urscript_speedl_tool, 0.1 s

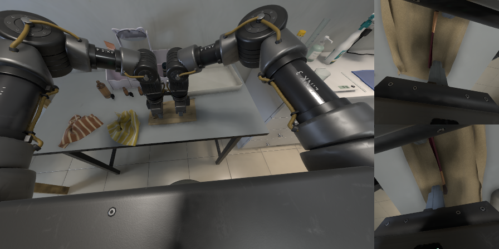R -33 530 401, 0 100 0, -10 0 100, 0. L -138 530 386, 0 100 0, 10 0 -99, 0. Base. Head -5 58. Camera 557, 0 85 53, 100 0 0

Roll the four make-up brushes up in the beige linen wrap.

speedl(in_tool([-0.001, -0.024, 0.000, 0.00, 0.00, 0.00]), a=5) # right
rq_move(255) # right
speedl(in_tool([0.001, 0.024, 0.000, 0.00, 0.00, 0.00]), a=5) # left
rq_move(255) # left
set_base([0.000, 0.000, 0.00])
set_head([0.00, 0.00])
